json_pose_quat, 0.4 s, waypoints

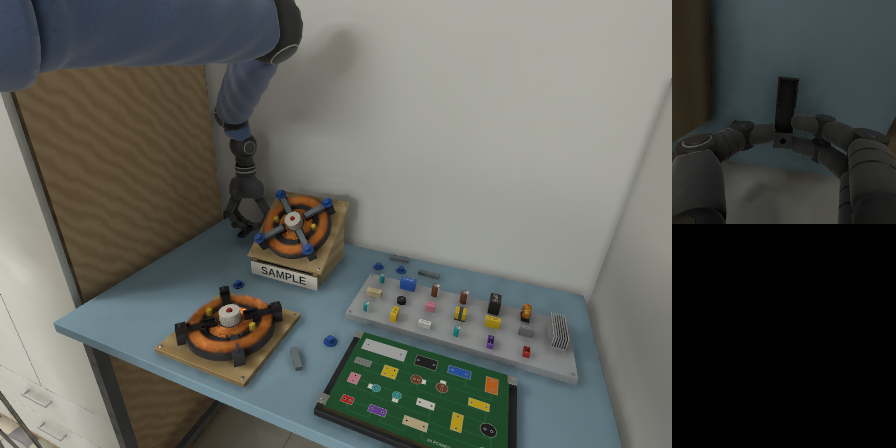R 855 108 42, 0 0 -100, -28 96 0, 17, tips 0 -21 158, 15 17 160, -15 18 160. Base. Camera 87 -697 583, 76 48 -44, 54 -84 1
{"arm": {"position": [0.855, 0.108, 0.042], "rotation": [0.000, -0.142, 0.990, 0.001], "gripper": 0.017, "thumb": [0.000, -0.021, 0.158], "index": [0.015, 0.017, 0.160], "middle": [-0.015, 0.018, 0.160]}, "base": [0.000, 0.000, 0.000]}

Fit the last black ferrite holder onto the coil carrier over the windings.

{"arm": {"position": [0.831, 0.123, 0.048], "rotation": [-0.002, -0.366, 0.931, 0.004], "gripper": 0.002, "thumb": [0.000, -0.018, 0.156], "index": [0.015, 0.013, 0.158], "middle": [-0.015, 0.014, 0.158]}}
